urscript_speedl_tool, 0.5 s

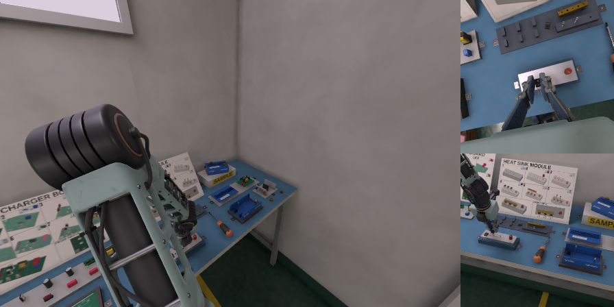R -217 635 477, -29 90 33, 75 0 67, 15. Base. Camera 1570, 0 42 91, 100 0 0

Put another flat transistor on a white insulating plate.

speedl(in_tool([-0.007, 0.000, 0.009, 0.00, 0.01, 0.00]), a=5)
rq_move(255)
set_base([0.000, 0.000, 0.000])
